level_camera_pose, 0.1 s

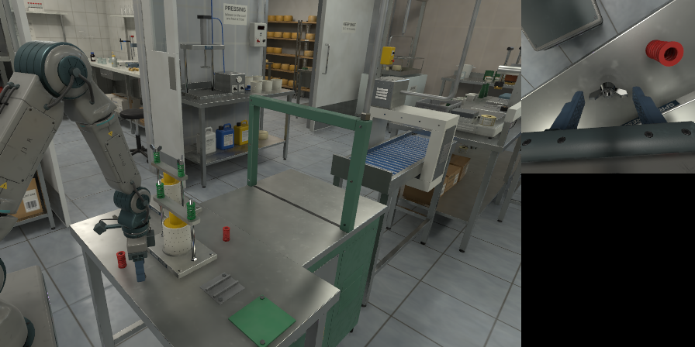R -312 631 759, -1 100 0, -32 -1 95, 66. Base. Camera 663, 2 40 92, 100 -4 0
R422658440499600500468499595066 B500500500

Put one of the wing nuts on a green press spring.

R422659440
